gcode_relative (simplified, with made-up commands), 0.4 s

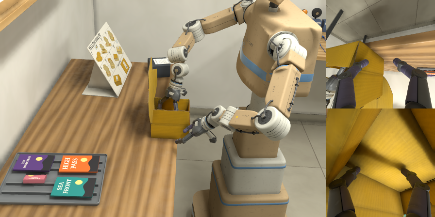R 433 -51 18, 26 18 -95, -55 83 0, 98, tips 0 -57 146, 0 57 147. L 381 176 56, 57 -47 -68, 51 85 -16, 59, tips 0 38 146, 0 -37 147. Base. Camera 596 1700 1048, -7 -87 -49, -100 7 3

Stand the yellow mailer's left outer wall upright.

T1 G91 G1 X0.0 Y0.0 Z0.0 A0.0 B0.0 C0.0 S83.2
T1 M100 (thumb) 0.0 -1.7 -1.2
T1 M100 (index) 0.0 1.1 -0.3
T2 G91 G1 X0.9 Y-12.0 Z1.9 A-1.6 B2.7 C-4.6 S61.5
T2 M100 (index) 0.0 -1.4 -1.1
